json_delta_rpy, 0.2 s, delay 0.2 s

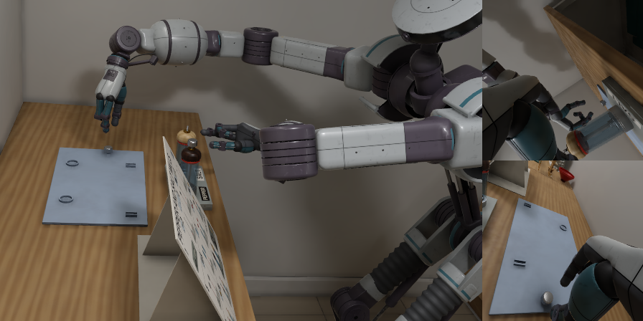R 826 -480 97, -1 0 -100, 57 82 0, 20, tips 21 30 153, 23 86 155, 8 54 93. L 569 -289 133, 100 1 0, -1 100 1, 43, tips 22 -14 153, 22 -101 155, 8 -54 93. Base. Camera 1065 1231 809, -33 -85 -42, -94 30 13

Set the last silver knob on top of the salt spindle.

{"right": {"position": {"x": 1.1, "y": -1.8, "z": -0.6}, "rotation": {"roll": 0.0, "pitch": -0.1, "yaw": -0.3}}}
